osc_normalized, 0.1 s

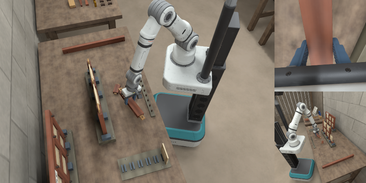R 353 340 87, 11 11 -99, 73 67 15, 44. Base. Camera 177 1111 1334, 9 -56 -82, -99 -16 0

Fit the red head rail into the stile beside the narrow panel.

[0.103, -0.084, 0.062, 0.059, -0.123, 0.110, 0.38, 0.000, 0.000, 0.000]
